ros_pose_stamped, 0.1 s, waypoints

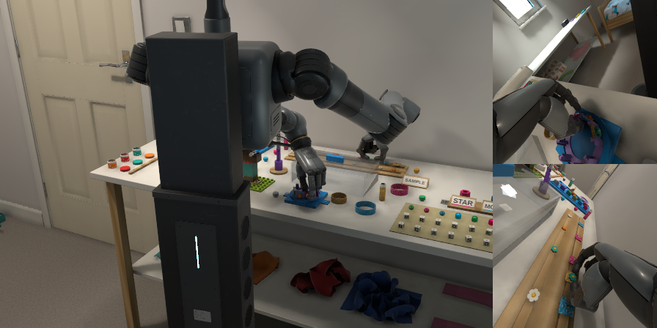R 608 -346 15, 1 1 -100, 38 93 1, 7, tips 17 29 107, 25 61 109, 6 44 70, -13 40 62. L 243 -193 38, -4 -6 -100, 70 71 -6, 10, tips 17 -28 124, 25 -65 125, 6 -44 70, -13 -41 62. Base. Camera -1179 -463 725, 88 29 -38, 30 -95 -3
right_pose: {position: {x: 0.6081, y: -0.3459, z: 0.0152}, orientation: {x: 0.192, y: 0.981, z: 0.006, w: 0.003}}
right_gripper: {position: 0.0065}
right_thumb: {thumb_x: 0.0173, thumb_y: 0.0293, thumb_z: 0.1075}
right_index: {index_x: 0.0252, index_y: 0.0606, index_z: 0.1089}
right_middle: {middle_x: 0.0056, middle_y: 0.0440, middle_z: 0.0700}
right_ring: {ring_x: -0.0132, ring_y: 0.0404, ring_z: 0.0620}
left_pose: {position: {x: 0.2434, y: -0.1931, z: 0.0379}, orientation: {x: -0.381, y: -0.924, z: 0.033, w: 0.006}}
left_gripper: {position: 0.0096}
left_thumb: {thumb_x: 0.0167, thumb_y: -0.0284, thumb_z: 0.1235}
left_index: {index_x: 0.0251, index_y: -0.0647, index_z: 0.1252}
left_middle: {middle_x: 0.0056, middle_y: -0.0444, middle_z: 0.0701}
left_ring: {ring_x: -0.0133, ring_y: -0.0413, ring_z: 0.0617}
base: {forward: 0.0000, left: 0.0000, turn_left: 0.000}

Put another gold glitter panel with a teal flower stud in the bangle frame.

right_pose: {position: {x: 0.6084, y: -0.3457, z: 0.0144}, orientation: {x: 0.193, y: 0.981, z: 0.006, w: 0.002}}
right_gripper: {position: 0.0000}
right_thumb: {thumb_x: 0.0182, thumb_y: 0.0330, thumb_z: 0.1064}
right_index: {index_x: 0.0252, index_y: 0.0565, index_z: 0.1076}
right_middle: {middle_x: 0.0056, middle_y: 0.0441, middle_z: 0.0670}
right_ring: {ring_x: -0.0132, ring_y: 0.0404, ring_z: 0.0590}
left_pose: {position: {x: 0.2437, y: -0.1929, z: 0.0378}, orientation: {x: -0.381, y: -0.924, z: 0.033, w: 0.006}}
left_gripper: {position: 0.0097}
left_thumb: {thumb_x: 0.0172, thumb_y: -0.0281, thumb_z: 0.1235}
left_index: {index_x: 0.0255, index_y: -0.0642, index_z: 0.1252}
left_middle: {middle_x: 0.0056, middle_y: -0.0441, middle_z: 0.0736}
left_ring: {ring_x: -0.0133, ring_y: -0.0403, ring_z: 0.0667}
base: {forward: 0.0001, left: 0.0000, turn_left: 0.000}
